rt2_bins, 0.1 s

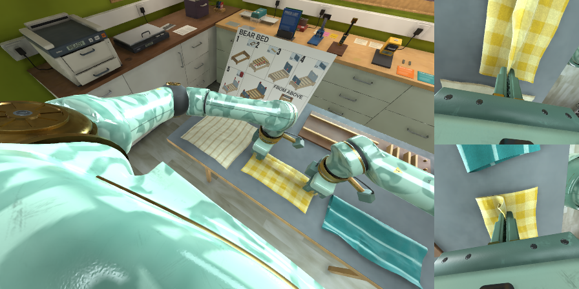R 411 -96 44, 0 0 -100, -100 2 0, 3. L 419 88 45, -1 0 -100, -100 0 1, 3. Base. Head 37 56. Camera 97 43 544, 44 34 -83, 60 -80 0

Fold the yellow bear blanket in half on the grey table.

0 126 128 124 128 128 128 248 126 128 124 128 128 128 247 128 128 128 128 128
